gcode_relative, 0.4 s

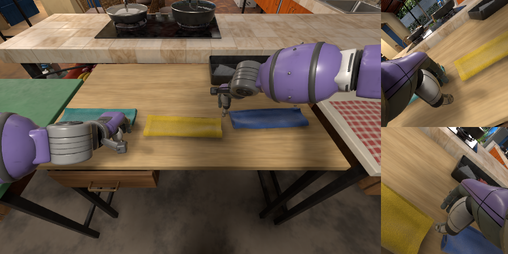R 636 -122 874, 0 0 -100, 100 4 0, 32, tips 15 23 125, 21 71 125, 4 70 125, -12 71 122. L 496 207 886, 22 0 -98, -98 -1 -22, 27, tips 15 -26 125, 21 -68 125, 4 -68 125, -12 -68 122. Base. Head 0 49. Camera 167 0 1305, 66 0 -75, 0 -100 0

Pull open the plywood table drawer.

T1 G91 G1 X0.0 Y0.0 Z0.0 A0.0 B0.0 C0.0 S32.7
T2 G91 G1 X-59.0 Y25.5 Z-11.4 A0.1 B-7.2 C-0.2 S26.8
